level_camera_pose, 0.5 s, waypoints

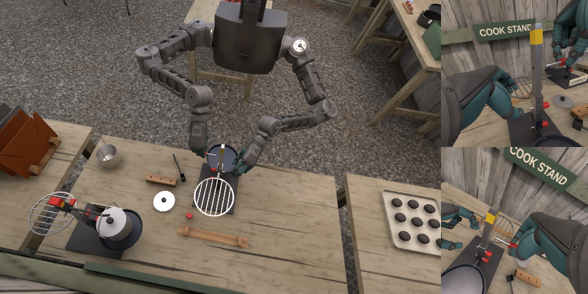R -14 750 448, 13 99 -2, -18 0 -98, 3, tips 15 34 124, 16 59 126, 7 45 63, -10 43 56. L 110 821 424, -53 83 -16, 18 30 94, 46, tips 15 -16 124, 23 -77 125, 6 -77 125, -10 -40 66. Base. Camera 1063, 6 84 54, 100 -7 0
R496688362513599498482500402003t500500500i500500500m500500500r500500500 L528705356447583484518530594046t500500500i500500500m500500500r500500500 B500500500

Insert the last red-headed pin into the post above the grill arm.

R498687361513599498480500402000t501512497i502489496 Li501500500
